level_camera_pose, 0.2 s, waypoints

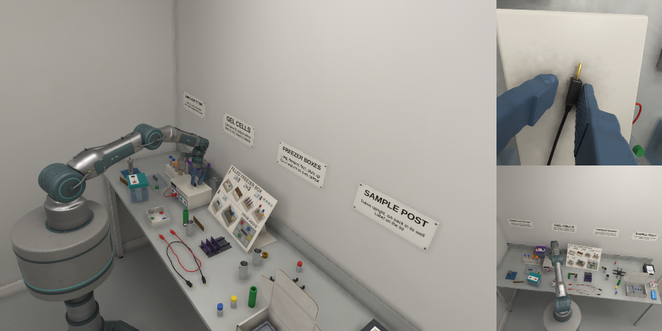R -247 946 1583, -13 98 -15, -91 -17 -37, 25. Base. Camera 1920, 4 45 89, 100 -8 0
R438737646487598485409483463025 B500500500

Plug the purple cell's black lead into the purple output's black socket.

R438739646488598485409483463025
